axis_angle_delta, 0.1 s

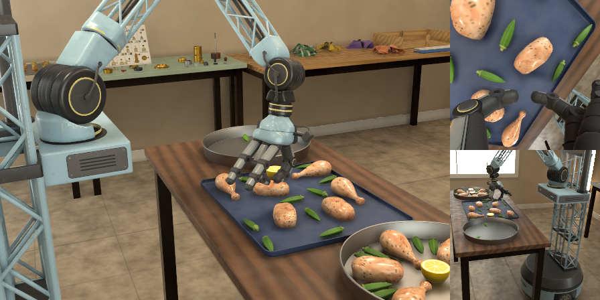R 516 -176 81, -18 -7 -98, -90 -38 19, 21, tips 0 -24 158, 30 124 157, 0 21 160, -30 124 157. Base. Camera -92 -1344 604, 36 88 -31, 92 -39 -3

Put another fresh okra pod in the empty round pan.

position: -2.8 -5.0 0.0; rotation: -0.05 0.02 -1.00 9.5; gripper: 2.1; thumb: 0.0 -0.1 0.0; index: 0.0 0.0 0.0; middle: 0.0 0.0 0.0; ring: 0.0 0.0 0.0
base: 0.0 0.0 0.0
